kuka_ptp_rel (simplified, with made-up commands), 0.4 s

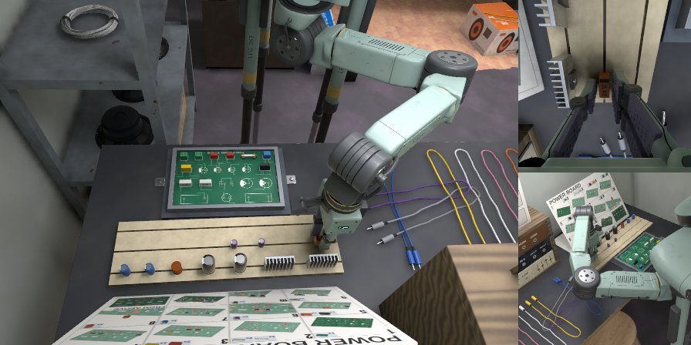R joints -67 100 81 103 78 97 38, 701 124 39, 0 0 -100, -97 -25 0, 20. Torso joints 567. Base. Camera 1051 11 694, -59 -5 -81, -18 98 6

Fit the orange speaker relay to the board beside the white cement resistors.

GRIP(0.1)
